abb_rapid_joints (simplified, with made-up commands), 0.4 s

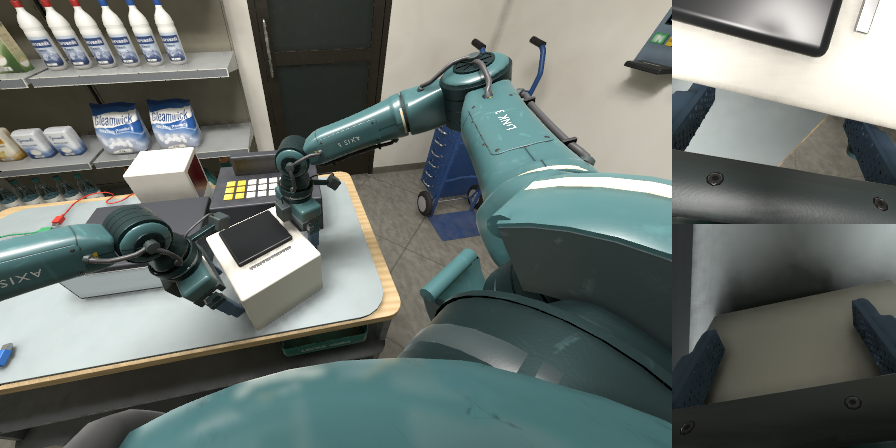R joints 100 50 -121 100 -84 64 138, 464 -252 90, 0 6 -100, -100 2 0, 99. L joints 93 12 -110 91 -84 56 -13, 432 -56 97, 0 -26 -97, -100 1 -1, 99. Torso joints 483. Base. Head -40 45. Camera 91 -53 543, 54 -46 -71, -64 -77 0
T_ROB_R: MoveAbsJ [100.5,49.6,-120.8,99.6,-84.3,64.0,137.7], v10, fine, tool0;
T_ROB_R: g_MoveTo 99.0;
T_ROB_L: MoveAbsJ [92.9,11.6,-109.8,91.4,-84.3,55.9,-13.0], v10, fine, tool0;
T_ROB_L: g_MoveTo 98.9;
Set_torso [482.7];
Set_base [0.0,0.0,0.0];
Set_head [-40.1,44.9];

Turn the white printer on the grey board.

T_ROB_R: MoveAbsJ [98.4,44.5,-118.5,92.0,-79.2,64.6,115.8], v80, fine, tool0;
T_ROB_L: MoveAbsJ [95.3,9.6,-112.3,98.4,-92.3,52.4,16.1], v80, fine, tool0;
T_ROB_L: g_MoveTo 99.0;
Set_head [-39.9,44.9];
